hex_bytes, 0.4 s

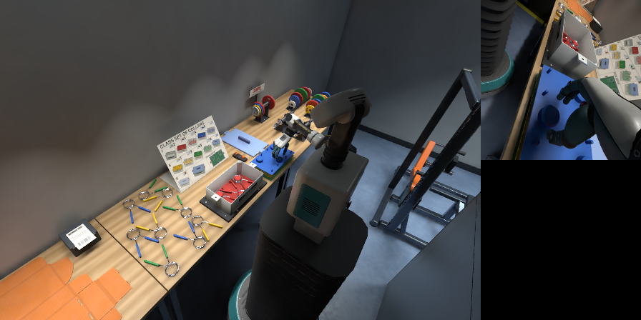R 303 1003 1220, -3 100 -2, -79 -4 -61, 57, tips 15 10 124, 24 83 125, 6 83 125, -10 40 66, -21 39 60. Base. Camera 1099, 4 65 76, 100 -5 0

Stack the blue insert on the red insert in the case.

81A7F384C800800800670800800800800800800800800800800800800800800800800800800
